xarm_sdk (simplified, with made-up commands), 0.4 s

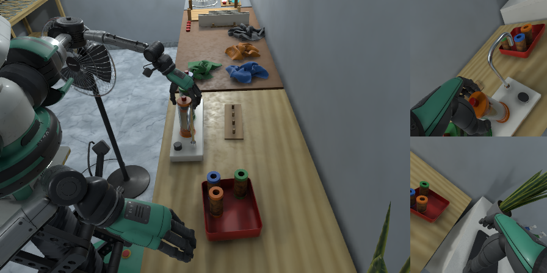R 421 -251 304, 0 0 -100, 100 0 0, 96, tips 15 -12 123, 21 106 124, 4 106 125, -13 107 122, -28 104 102. L 424 378 183, -2 1 -100, -95 30 2, 68, tips 15 -5 124, 21 -88 126, 4 -88 125, -13 -89 122, -27 -89 109. Base. Camera 532 -521 806, -3 75 -66, 100 0 -4
right.set_servo_cartesian([420.7, -251.2, 303.8, -180.0, 0.0, 90.0])
right.set_gripper_position(850)
right.move_thumb(15.0, -12.1, 123.1)
right.move_index(21.1, 105.7, 124.2)
right.move_middle(4.0, 106.3, 125.3)
right.move_ring(-12.5, 106.7, 121.6)
right.move_little(-28.1, 104.4, 102.2)
left.set_servo_cartesian([423.6, 377.8, 182.6, 178.8, 0.2, -107.3])
left.set_gripper_position(600)
left.move_thumb(15.3, -5.4, 124.1)
left.move_index(21.0, -88.1, 125.6)
left.move_middle(3.8, -88.3, 125.2)
left.move_ring(-12.5, -89.2, 122.0)
left.move_little(-27.1, -89.1, 109.2)
base.move(0.0, 0.0, 0.0)

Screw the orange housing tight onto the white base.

right.set_servo_cartesian([421.1, -251.4, 304.0, -180.0, 0.0, 90.0])
right.move_thumb(14.9, -12.0, 123.1)
left.set_servo_cartesian([425.2, 377.5, 184.3, 179.6, 0.6, -63.9])
left.move_thumb(15.3, -4.9, 124.4)
left.move_index(21.1, -88.1, 125.6)
left.move_middle(3.8, -88.1, 125.1)
left.move_ring(-12.5, -89.4, 122.0)
left.move_little(-27.4, -90.7, 108.6)
